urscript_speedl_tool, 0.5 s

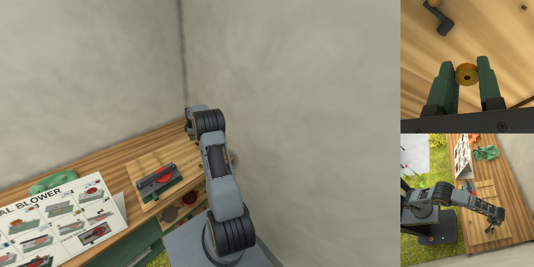R -48 615 638, 1 100 1, -2 1 -100, 24. Base. Camera 737, 0 67 74, 100 0 0

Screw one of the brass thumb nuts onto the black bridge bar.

speedl(in_tool([-0.104, 0.200, -0.034, 0.00, 0.00, -1.00]), a=5)
rq_move(255)
set_base([0.000, 0.000, 0.000])
